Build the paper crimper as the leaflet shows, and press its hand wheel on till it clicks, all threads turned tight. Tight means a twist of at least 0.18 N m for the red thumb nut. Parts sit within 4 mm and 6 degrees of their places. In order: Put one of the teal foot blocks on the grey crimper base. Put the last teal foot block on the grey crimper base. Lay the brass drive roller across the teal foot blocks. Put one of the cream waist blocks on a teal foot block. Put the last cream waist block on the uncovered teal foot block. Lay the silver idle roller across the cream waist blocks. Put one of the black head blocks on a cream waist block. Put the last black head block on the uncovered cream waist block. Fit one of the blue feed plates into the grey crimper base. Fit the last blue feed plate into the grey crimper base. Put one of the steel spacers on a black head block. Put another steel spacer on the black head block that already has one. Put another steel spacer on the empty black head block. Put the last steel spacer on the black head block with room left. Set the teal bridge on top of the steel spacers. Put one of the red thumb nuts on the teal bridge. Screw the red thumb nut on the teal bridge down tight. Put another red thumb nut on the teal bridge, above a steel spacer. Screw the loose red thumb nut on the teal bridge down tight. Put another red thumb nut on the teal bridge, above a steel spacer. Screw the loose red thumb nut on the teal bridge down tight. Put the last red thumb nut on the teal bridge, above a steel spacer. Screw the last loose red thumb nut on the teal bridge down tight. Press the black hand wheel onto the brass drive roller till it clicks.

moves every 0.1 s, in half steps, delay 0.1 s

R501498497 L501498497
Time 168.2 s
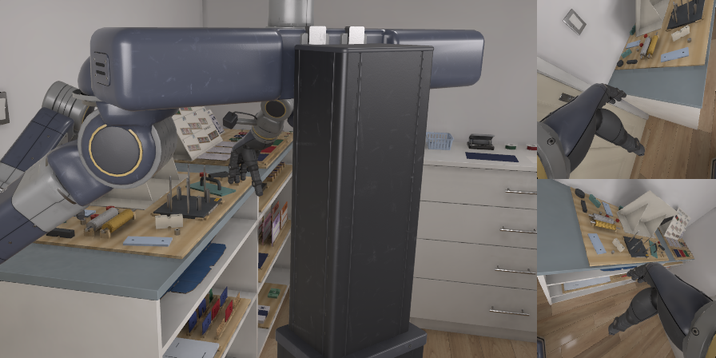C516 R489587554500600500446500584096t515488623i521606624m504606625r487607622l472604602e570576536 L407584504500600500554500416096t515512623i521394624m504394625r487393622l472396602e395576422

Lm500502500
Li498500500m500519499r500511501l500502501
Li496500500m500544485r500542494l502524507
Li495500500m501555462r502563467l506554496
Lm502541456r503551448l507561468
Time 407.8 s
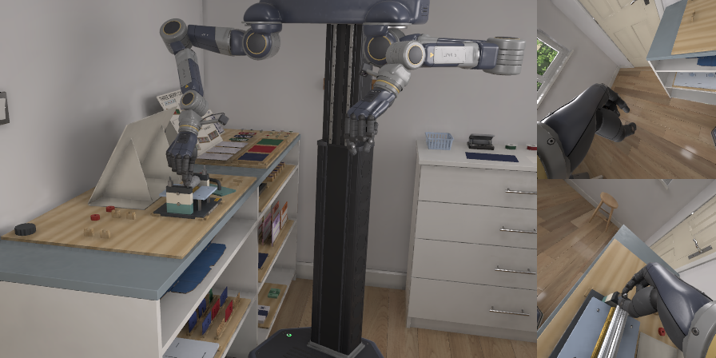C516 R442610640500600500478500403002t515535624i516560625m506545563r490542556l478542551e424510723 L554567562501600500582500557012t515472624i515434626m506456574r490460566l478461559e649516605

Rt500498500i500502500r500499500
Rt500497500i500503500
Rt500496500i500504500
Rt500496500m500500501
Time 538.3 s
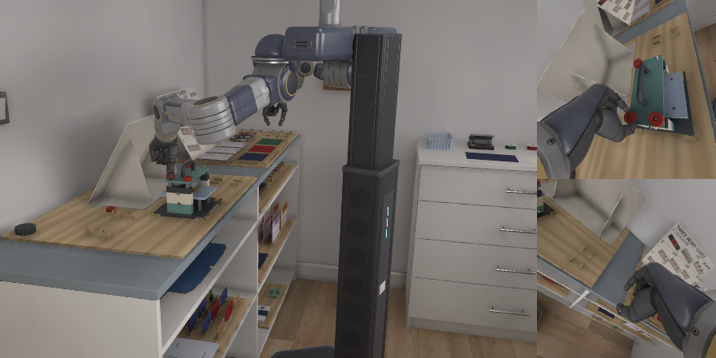C516 R506587762501600500402501520016t515525624i515569625m506543574r490540566l478539560e607556758 L429606643499600500532500405013t515472624i515434626m507455563r490457556l478458551e470549548

Lt500501500
L513500507
L529502520502500499500
L529502527m500501503r500501502l500501501
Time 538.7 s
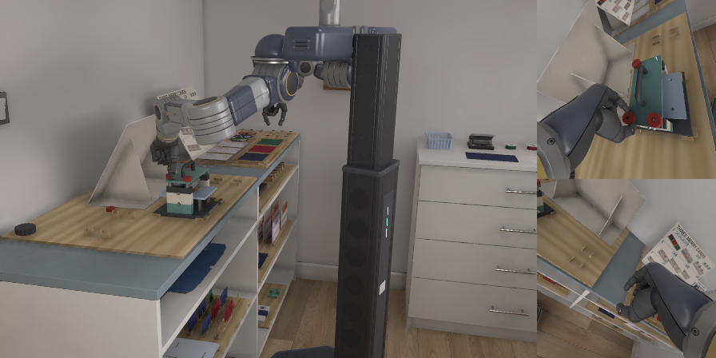C516 R506587762501600500402501520016t515525624i515569625m506543574r490540566l478539560e607556758 L430606644500600500532500405015t515473624i515432625m507455563r490457556l478458551e470550548

L513500527t500501500m500501505l500500503
L491498513m500502507r500502506l500501504
L472498490m500501506r500501503l501502506
L459500477m500500505r501503504e498492501
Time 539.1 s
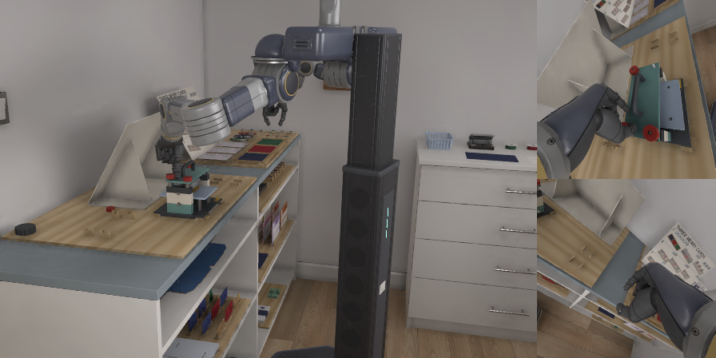C516 R506587762501600500402501520016t515525624i515569625m506543574r490540566l478539560e607556758 L432606648500600500532500405015t515474624i515432625m507456568r490458559l478458553e467551550

L449500478m500500502r501502503
L457500469t491498500m500500502r500501503
L487500452t490492499l501500501
L519500459t497497500r500499501
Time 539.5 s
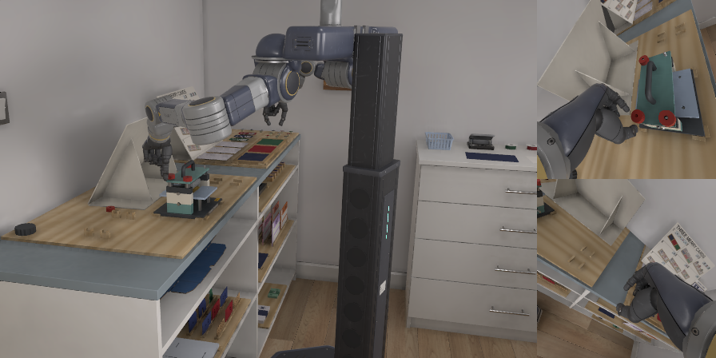C516 R506587762501600500402501520016t515525624i515569625m506543574r490540566l478539560e607556758 L424606642500600500532500405017t515476624i515432625m507457572r490461564l478460558e468550550

L540498494t500499500m499499501r500500502l500500501
L549498516r500500502
L557498520499502498500e503492497
L542500527i502508499e487492504
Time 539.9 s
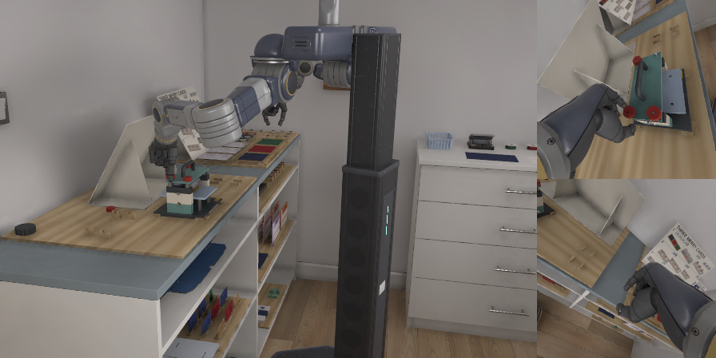C516 R506587762501600500402501520016t515525624i515569625m506543574r490540566l478539560e607556758 L431606641499600501532501405019t514474624i514425626m506456574r490460566l478461559e474551547

L507500544i501508499r500499500
L481500539i500502500m500500501
L464500505
L457498482i499499500
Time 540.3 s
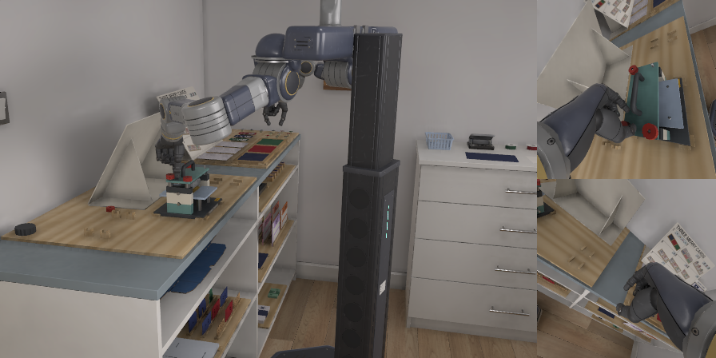C516 R506587762501600500402501520016t515525624i515569625m506543574r490540566l478539560e607556758 L432606648500600500531500405016t516475625i516433626m506457574r490460566l478460559e468550550

L449498478
L459500469
L490500453t491492499e535496479
L520500458t498497500
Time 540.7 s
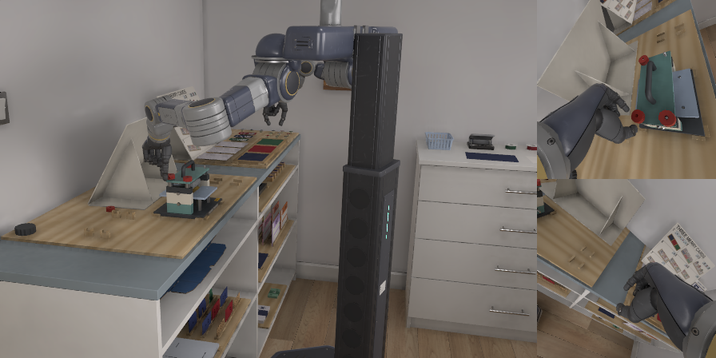C516 R506587762501600500402501520016t515525624i515569625m506543574r490540566l478539560e607556758 L424606642500600500531500405017t515476625i515432625m506456574r490460566l478460559e468551550

L539498492t500499500
L547496517t502501500
L557498520
L544500526i502508499
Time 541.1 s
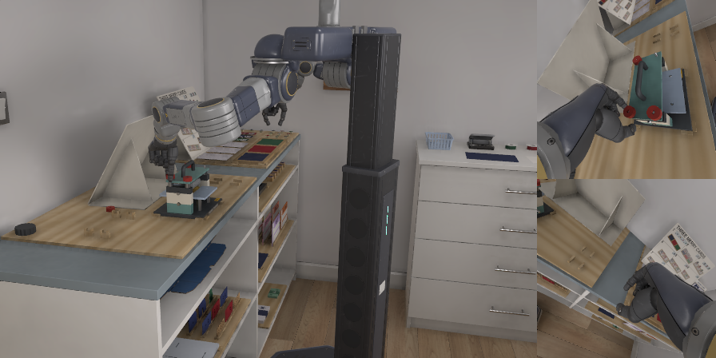C516 R506587762501600500402501520016t515525624i515569625m506543574r490540566l478539560e607556758 L431606641500600500532501405019t514474624i514425626m506456574r490460566l478460559e474550547

L510500545i502509499
L481500541i500503500e446500529
L464500505i499500500e475494514
L456500480i499499500e498498501
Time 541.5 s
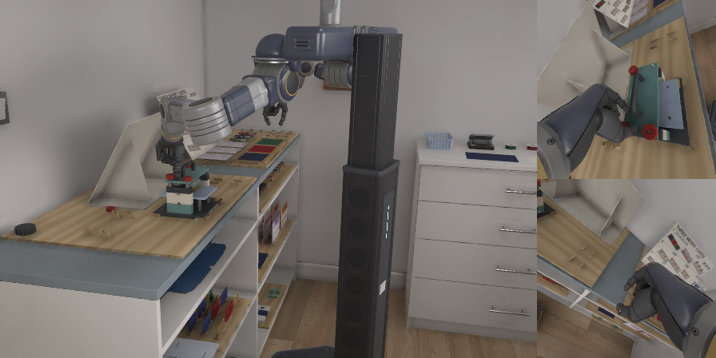C516 R506587762501600500402501520016t515525624i515569625m506543574r490540566l478539560e607556758 L432606648500600500531500405016t516475625i515433626m506457574r490460566l478460559e467550550

L449498478i500499500e495500504
L459498471t491496499
L490500453t491491499
L520500458t498497500
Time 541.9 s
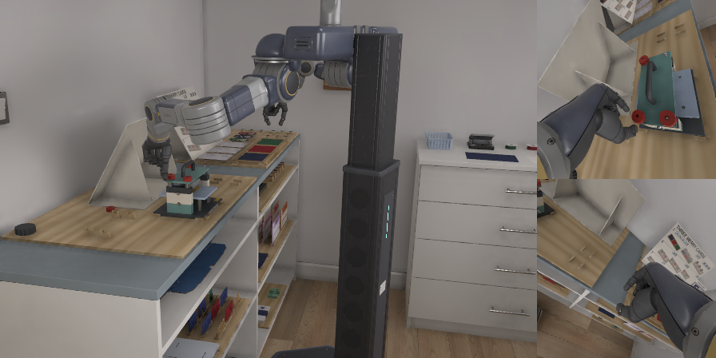C516 R506587762501600500402501520016t515525624i515569625m506543574r490540566l478539560e607556758 L424606642500600500531500405017t515476624i515432626m506456574r490460566l478460559e467550550

L539498492
L549498516t502501500
L557500520e505494496
L544500526i502508499e489496505
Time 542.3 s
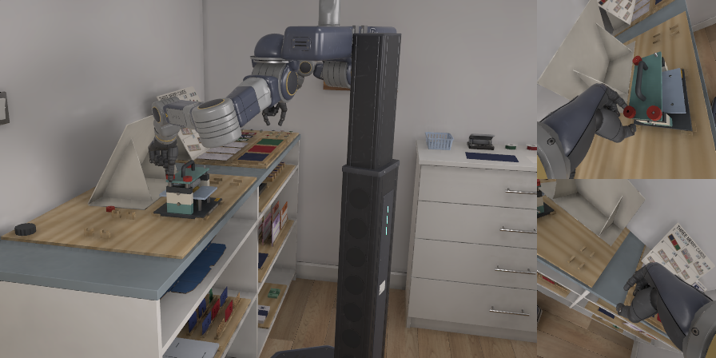C516 R506587762501600500402501520016t515525624i515569625m506543574r490540566l478539560e607556758 L431606641500600500532501405019t514474625i514425626m506456574r490460566l478460559e474550547

L510498545i501508499e453500525
L481500539i500502500
L462500506
L457498482
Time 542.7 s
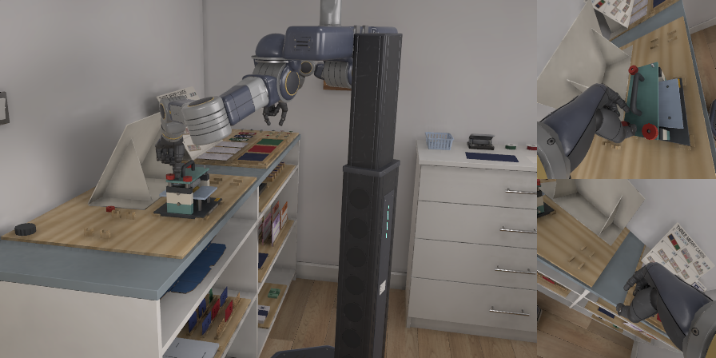C516 R507587762501600500402501520016t515525624i515569625m506543574r490540566l478539560e607556758 L433606647500600500531500405015t515475624i516433625m506456574r490460566l478460559e468550550

L451498477
L454500485
L474500498t491491499
Lt497496499
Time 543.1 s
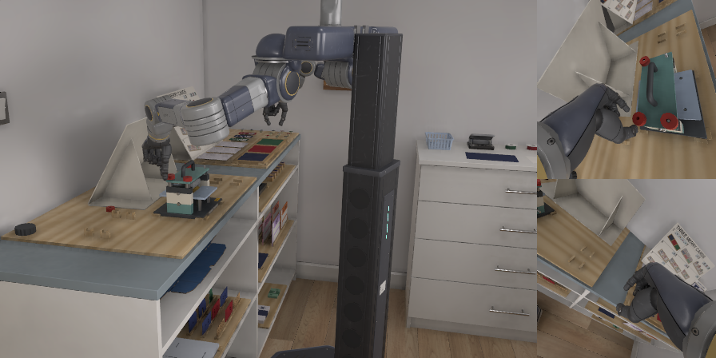C516 R506587762501600500402501520016t515525624i515569625m506543574r490540566l478539560e607556758 L423606644500600500532500405017t516476625i515432626m506456574r490460566l478460559e466551551

Lt500499500
hold
hold
L511500467
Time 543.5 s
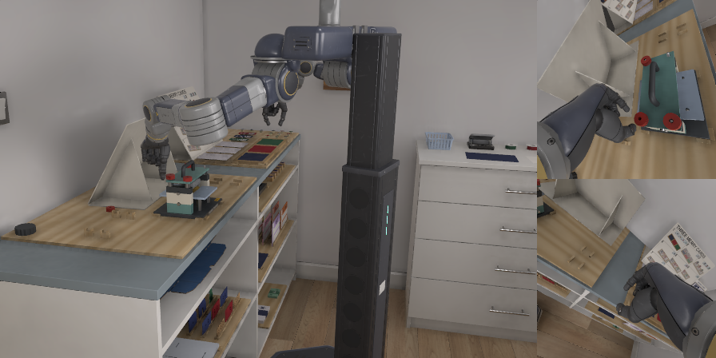C516 R506587762501600500402501520016t515525624i515569625m506543574r490540566l478539560e607556758 L423606645500600500531500405015t514474624i515432626m506456574r490460566l478460559e466551551

L521500445e550494472
L533500471
L542498508
L548498521
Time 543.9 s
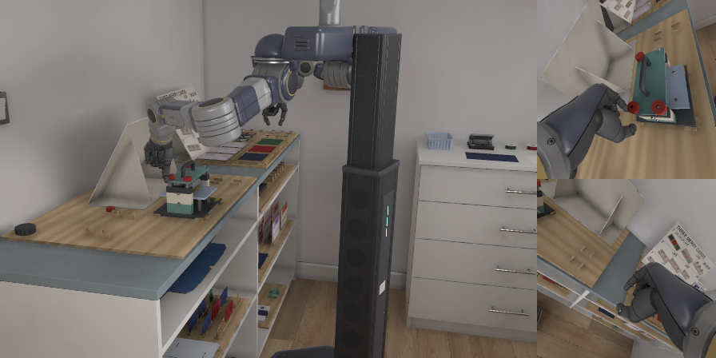C516 R506587762501600500402501520016t515525624i515569625m506543574r490540566l478539560e607556758 L426606638499600500532500405016t515474624i515431626m506456574r490460566l478460559e474550547

L555500523
L530500535i502509498
L496498549
L470500526i500501500
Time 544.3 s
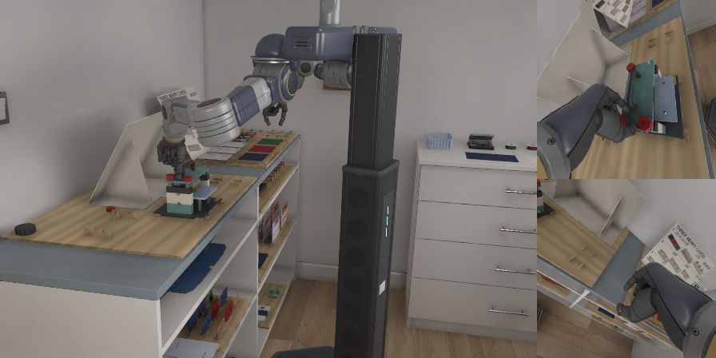C516 R507587762501600500402501520016t515525624i515569625m506543574r490540566l478539560e607556758 L434606645500600500531500405015t515474624i516432625m506456574r490460566l478460559e472550548

L457500490e489496505
L453500477i499499501e496492501
L451500476t492499500
L471500461t490494499
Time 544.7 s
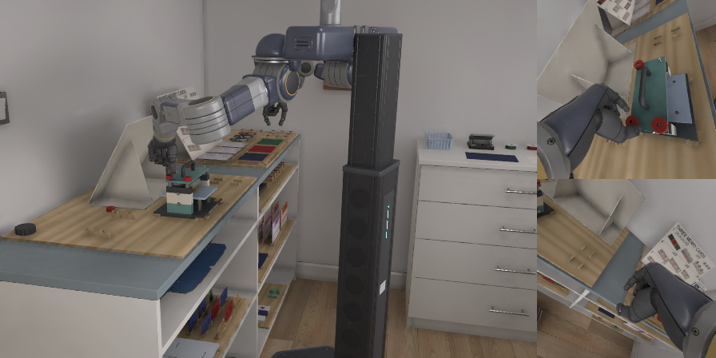C516 R507587762501600500402501520016t515525624i515569625m506543574r490540566l478539560e607556758 L426606645500600499532499405022t521481625i515431626m506456574r490460566l478460559e467550550

L505500450t495494499
L532498473t499499499
L546498507t501500500
L550498518e503492497
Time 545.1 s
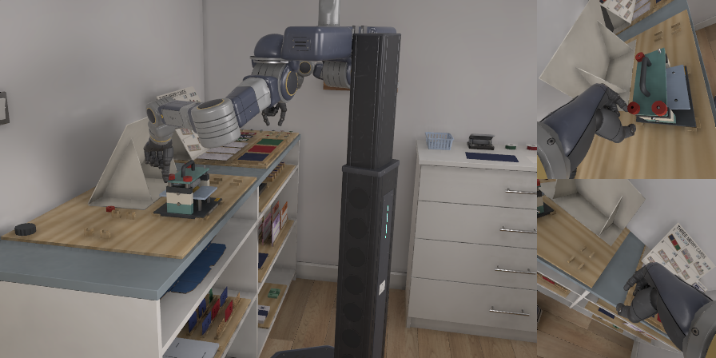C516 R506587762501600500402501520016t515525624i515569625m506543574r490540566l478539560e607556758 L426606638500600500531500405016t513474624i515431626m506456574r490460566l478460559e474551547

L555500523
L528500535i502510498
L494498548i501505499
L470500524i500501500
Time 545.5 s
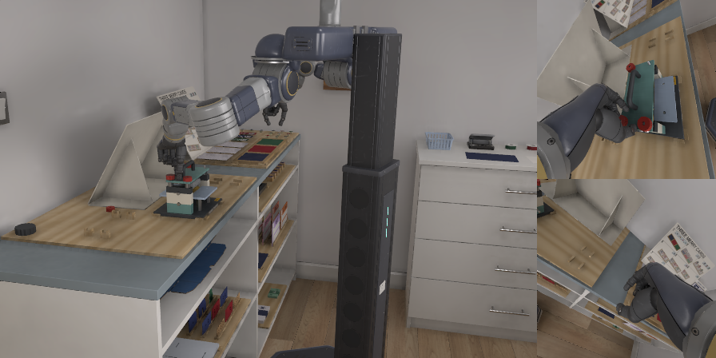C516 R507587762501600500402501520016t515525624i515569625m506543574r490540566l478539560e607556758 L434606645500600500531500405016t515475624i515432625m506456574r490460566l478460559e472550548

L459500490
L454498479
L451498476t492499500
L471500461t490493499e519496488
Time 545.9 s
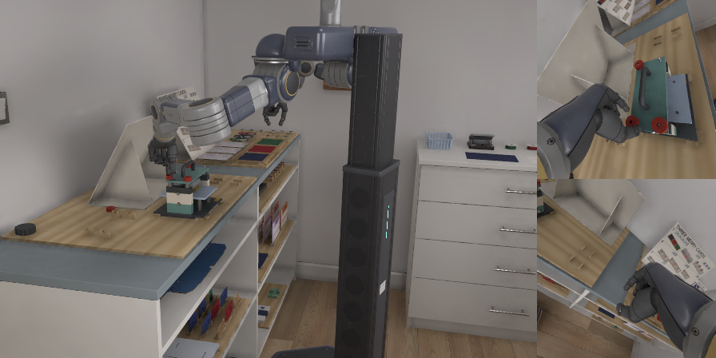C516 R507587762501600500402501520016t515525624i515569625m506543574r490540566l478539560e607556758 L426606645500600500532500405023t521482625i515432626m506456574r490460566l478460559e467551551

L505502450t495494499e546494473
L532498473t500498499
L546498507t501500500
L550498518
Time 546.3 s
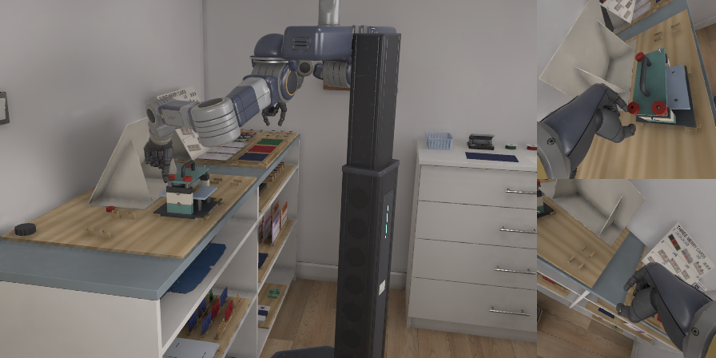C516 R506587762501600500402501520016t515525624i515569625m506543574r490540566l478539560e607556758 L427606638499600500532500405016t514474624i514430626m506456574r490460566l478460559e473550547

L555500523t501501500i501505499
L528500535i502509498
L494498548
L470500524i500501500e458496521
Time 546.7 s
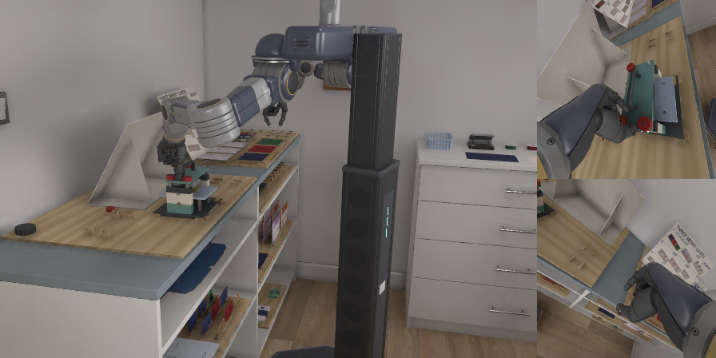C516 R507587762501600500402501520016t515525624i515569625m506543574r490540566l478539560e607556758 L434606645500600500531500405016t515475624i515432625m506456574r490460566l478460559e472551548

L459500490
L454498479
L451498476t492498500
L474500462t490493499
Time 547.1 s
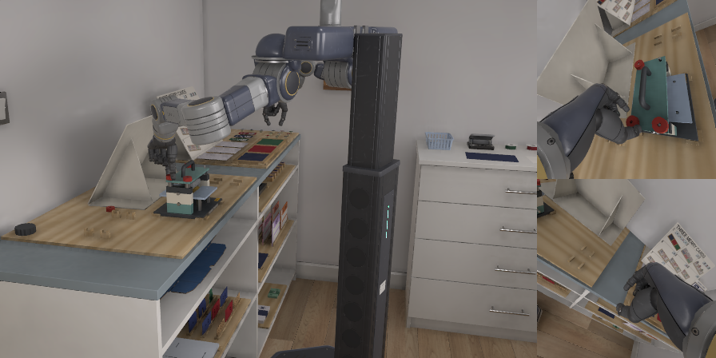C516 R507587762501600500402501520016t515525624i515569625m506543574r490540566l478539560e607556758 L426606645500600500532499405023t521481625i515432625m506456574r490460566l478460559e467550551

L507502450t495494499
L532498473t500499500
L544496507e510490493
L550498520
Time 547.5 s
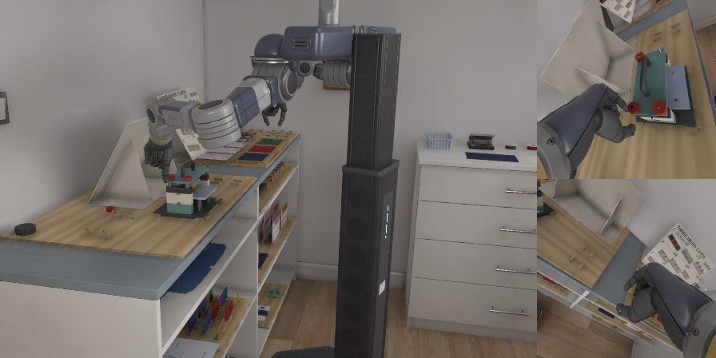C516 R506587762501600500402501520016t515525624i515569625m506543574r490540566l478539560e607556758 L427606638499600500532500405016t514474624i514430626m506456574r490460566l478460559e474551547

L555500523
L530500535i502509499
L494498548
L470500524i500501500
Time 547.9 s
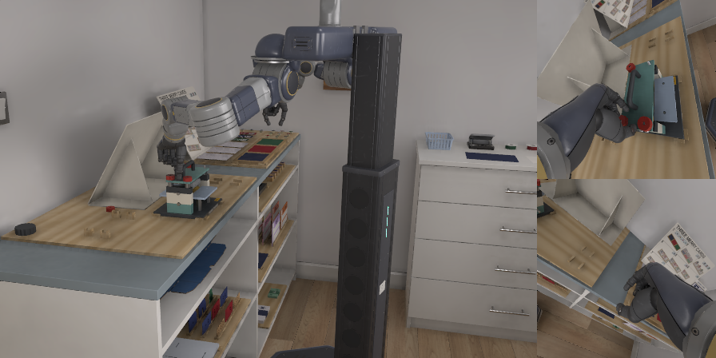C516 R507587762501600500402501520016t515525624i515569625m506543574r490540566l478539560e607556758 L434606645500600500531500405016t515475624i516432625m506456574r490460566l478460559e472550548

L459500490
L454500479i499499500
L448500481t492499500
L462498491t490493499
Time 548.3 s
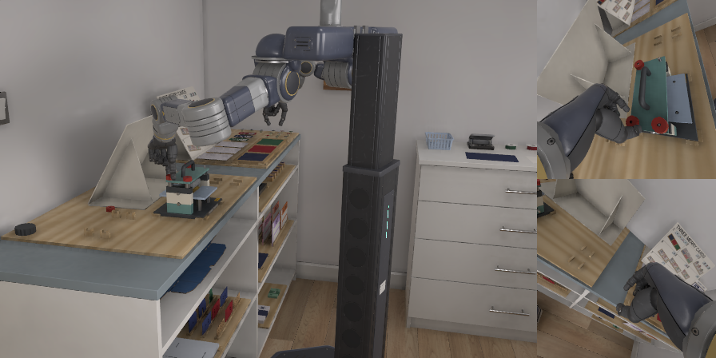C516 R507587762501600500402501520016t515525624i515569625m506543574r490540566l478539560e607556758 L426606645500600500532499405023t521482625i515432626m506456574r490460566l478460559e467551551

Lt494493499
Lt500498499
hold
Lt502501500
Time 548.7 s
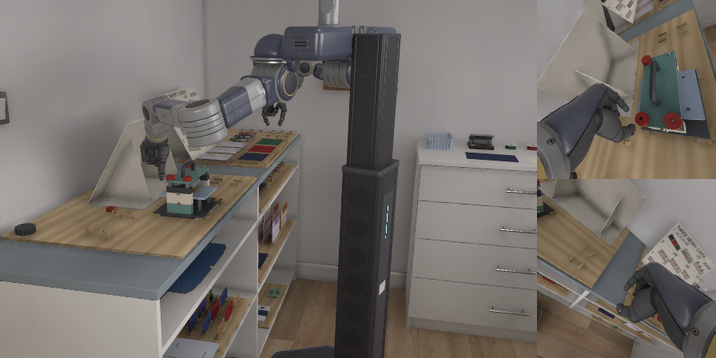C516 R506588762501600500402501520016t515525624i515569625m506543574r490540566l478539560e607556758 L422606645500600500531500405015t513474624i515432625m506456574r490460566l478460559e466551551

hold
L505500484e512492490
L515500455
L527500458
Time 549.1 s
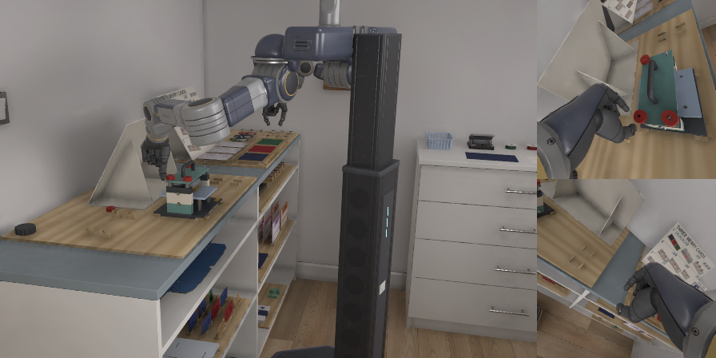C516 R506587762501600500402501520016t515525624i515569625m506543574r490540566l478539560e607556758 L423606642500600500531500405016t515475624i515432625m506456574r490460566l478460559e467551550

L539500492
L545500515
L555500521
L542500527i502509499
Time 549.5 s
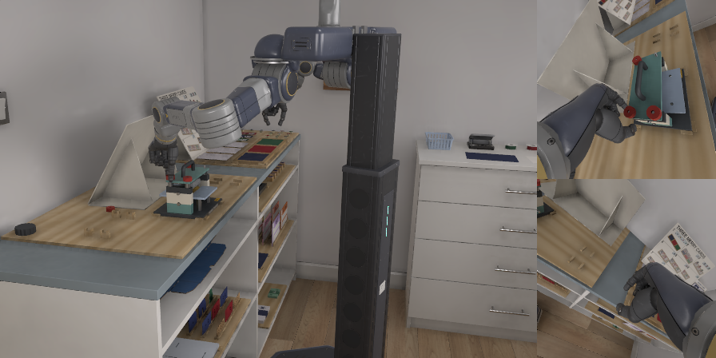C516 R506587762501600500402501520016t515525624i515569625m506543574r490540566l478539560e607556758 L431606640500600500532501405020t515475624i514424626m506456574r490460566l478460559e474551547

L512498545i502510499e453498525
L481498541i500503500e446496527
L462500506i499500500
L457500482
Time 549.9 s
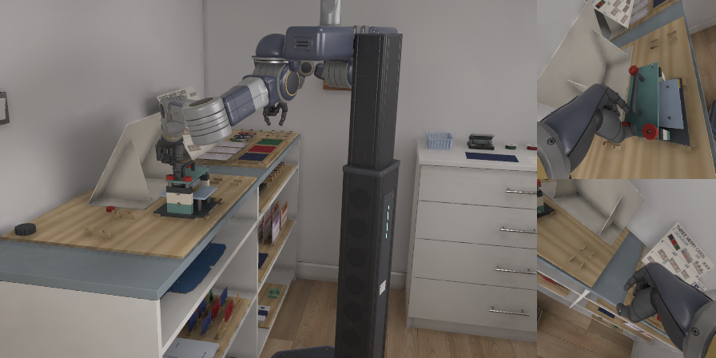C516 R507587762501600500402501520016t515525624i515569625m506543574r490540566l478539560e607556758 L432606648500600500531500405016t516476625i515433625m506457574r490460566l478460559e468550550

L449500478i500499500
L459500469t490496499
L490500453t491491499
L520500458t498497500
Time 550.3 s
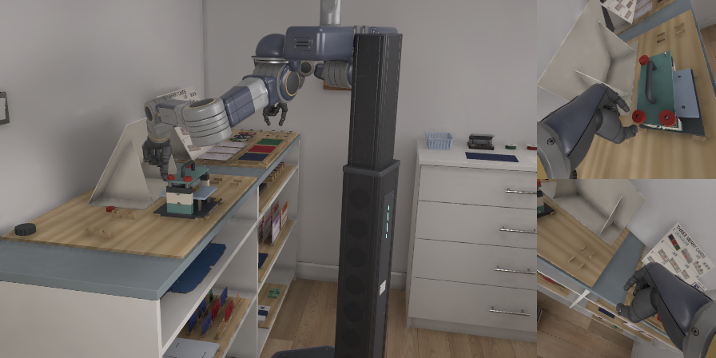C516 R507587762501600500402501520016t515525624i515569625m506543574r490540566l478539560e607556758 L424606643500600500531500405018t516477625i515432626m506456574r490460566l478460559e468551550

L540498494t501500500e523494487
L549496516e506490494
L556498518e505492496
L542500527i502508499
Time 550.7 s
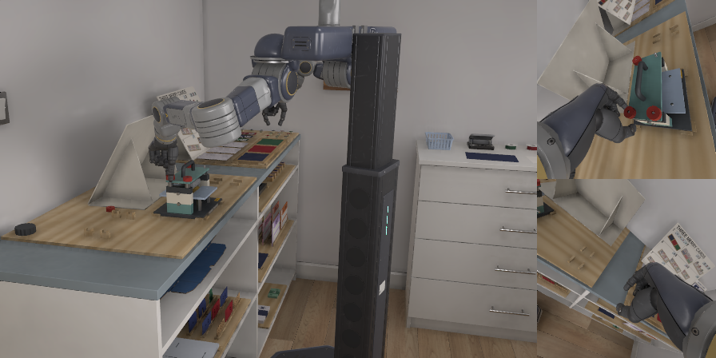C516 R506587762501600500402501520016t515525624i515569625m506543574r490540566l478539560e607556758 L431606641500600500532501405019t514475624i514424626m506456574r490460566l478460559e474550547

L510500545i501509499
L481500539i500502499
L464500505
L457500482i499499500
